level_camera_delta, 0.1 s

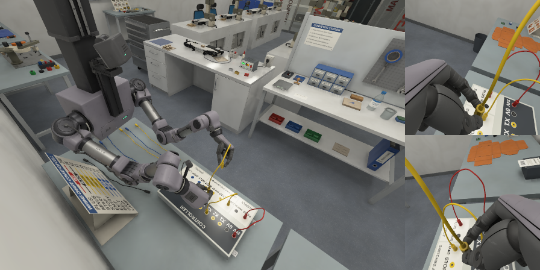R 66 682 388, 41 71 58, 66 21 -72, 1, tips 13 34 125, 21 56 127, 5 45 63, -12 43 56, -28 40 51. L 141 681 534, -17 71 -69, -99 -13 10, 1, tips 13 -35 124, 21 -58 125, 5 -45 64, -12 -42 57, -28 -40 52. Base. Camera 936, 4 68 73, 100 -6 0

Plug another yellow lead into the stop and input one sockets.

R500500500500500500499t504508498i499491497m500499503r500499502l500499502 L500500500500500500499t502496499i500505499m500500502r500501502l500501501 B500493507
